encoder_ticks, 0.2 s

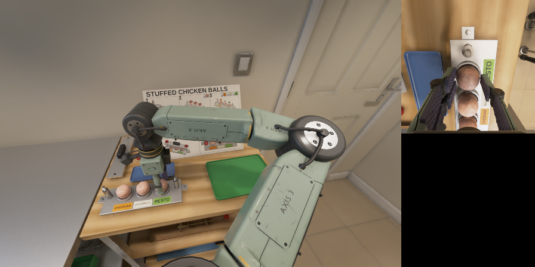R joints 59 109 -71 131 -64 91 -14, 548 72 52, 0 0 -100, -100 0 0, 43. Torso joints 592. Base. Camera 242 -14 476, 79 -13 -60, -17 -99 0
2715,3284,1238,3541,1324,3082,1890,43,592,0,0,2048

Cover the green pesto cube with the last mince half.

2715,3284,1238,3541,1324,3082,1890,49,592,0,0,2048
